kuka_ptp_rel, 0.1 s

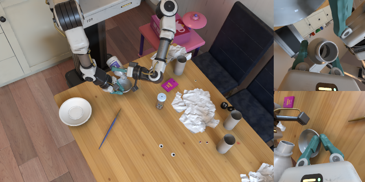R joints 19 69 8 114 116 37 17, 420 -116 35, 39 56 -73, 56 -77 -29, 1. L joints 17 116 71 60 153 -88 15, 341 -84 101, -80 -56 -20, 27 -64 72, 58. Torso joints 715. Camera 1003 -505 1121, -42 35 -84, 57 82 6

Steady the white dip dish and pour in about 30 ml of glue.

R: GRIP(0.0)
L: PTP_REL {A1 -0.71, A2 0.34, A3 0.50, A4 -1.38, A5 1.51, A6 -1.83, A7 1.69}
L: GRIP(49.7)
